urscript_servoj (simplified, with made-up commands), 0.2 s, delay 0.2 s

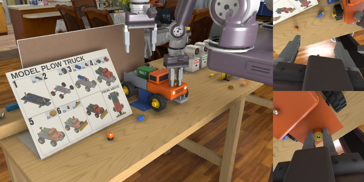R joints -40 40 34 90 0 17 71, 346 51 929, 0 -1 -100, -51 -86 1, 23. L joints 8 -2 41 104 0 36 -37, 374 232 1108, 1 0 -100, -50 -87 -1, 85. Torso joints 844. Base. Camera -259 852 1329, 66 -63 -40, -69 -72 -2
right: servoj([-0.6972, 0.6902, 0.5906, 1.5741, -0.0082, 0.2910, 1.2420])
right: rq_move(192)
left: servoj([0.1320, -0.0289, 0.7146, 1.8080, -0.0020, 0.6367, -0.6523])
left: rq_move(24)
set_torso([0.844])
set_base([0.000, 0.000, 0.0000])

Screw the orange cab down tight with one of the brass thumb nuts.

right: servoj([-0.7009, 0.6882, 0.5986, 1.5596, -0.0330, 0.2947, 2.1150])
right: rq_move(255)
set_base([0.000, 0.000, 0.0001])
